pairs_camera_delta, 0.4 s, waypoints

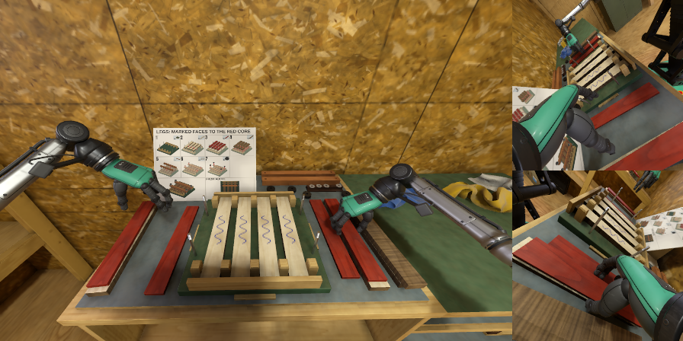R 299 190 551, 0 86 52, -100 0 -1, 52, tips 15 13 124, 24 80 125, 6 81 125, -10 40 66, -21 39 60. L -305 99 471, 0 86 52, -100 1 -1, 96, tips 15 11 123, 23 -103 125, 6 -106 125, -10 -40 71, -22 -38 68. Base. Head 0 26. Camera 871, 0 -85 -52

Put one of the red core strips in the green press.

R: grip=-2 thumb thumb_x=+0 thumb_y=+2 thumb_z=+0 index index_x=+0 index_y=-2 index_z=+0 middle middle_x=+0 middle_y=-2 middle_z=+0 ring ring_x=-1 ring_y=+0 ring_z=+0 little little_x=+0 little_y=+0 little_z=+0 | L: position x=+0 y=+0 z=+0 thumb thumb_x=+0 thumb_y=-4 thumb_z=+1 index index_x=+0 index_y=+1 index_z=+0 middle middle_x=+0 middle_y=+2 middle_z=+0 ring ring_x=+0 ring_y=+0 ring_z=-5 little little_x=+1 little_y=-2 little_z=-8 | base forward=+0 left=+0 turn_left=+0.0
